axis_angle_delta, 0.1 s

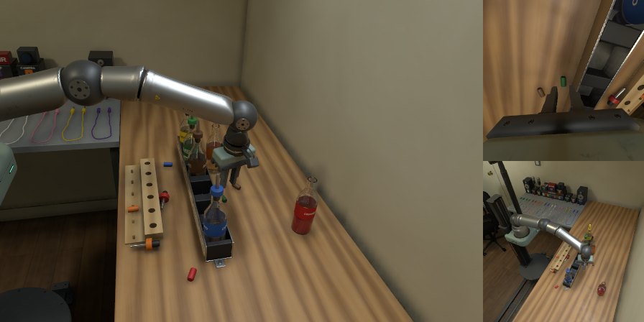R 740 -81 85, -6 15 -99, -95 -32 1, 23. Base. Camera 516 -839 655, 27 80 -53, 96 -27 9

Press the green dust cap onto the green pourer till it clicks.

position: 0.1 0.1 -0.9; rotation: 0.70 0.02 -0.72 1.5
base: 0.0 0.0 0.0
